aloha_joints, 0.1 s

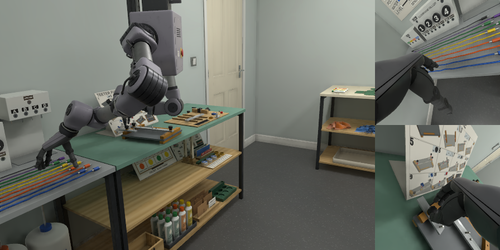R joints -15 -4 117 -41 -95 78, 305 -358 95, 0 1 -100, 9 -100 0, 29, tips 15 25 124, 22 69 126, 5 69 125, -11 40 66, -27 38 59. L joints -47 62 130 7 -43 56, 321 390 133, 0 0 -100, -100 0 0, 96, tips 15 12 123, 26 -105 124, 5 -106 125, -16 -106 122, -40 -102 103. Torso joints 638. Base. Camera -267 1375 541, 11 -96 -26, -99 -10 -4
[-0.828, 1.075, 2.275, 0.125, -0.755, 0.982, 1.00, 0.015, 0.012, 0.123, 0.026, -0.105, 0.124, 0.005, -0.106, 0.125, -0.016, -0.106, 0.122, -0.040, -0.102, 0.103, -0.259, -0.071, 2.034, -0.708, -1.661, 1.356, 0.30, 0.015, 0.025, 0.124, 0.022, 0.069, 0.126, 0.005, 0.069, 0.125, -0.011, 0.040, 0.066, -0.027, 0.038, 0.059, 0.638, 0.000, 0.000, 0.000]

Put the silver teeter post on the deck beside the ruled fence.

[-0.826, 1.073, 2.276, 0.126, -0.756, 0.979, 1.00, 0.015, 0.012, 0.123, 0.026, -0.105, 0.124, 0.005, -0.106, 0.125, -0.016, -0.106, 0.122, -0.040, -0.102, 0.103, -0.253, -0.072, 2.045, -0.710, -1.677, 1.343, 0.30, 0.015, 0.025, 0.124, 0.022, 0.068, 0.125, 0.005, 0.069, 0.125, -0.011, 0.040, 0.065, -0.027, 0.038, 0.058, 0.638, 0.000, 0.000, 0.000]
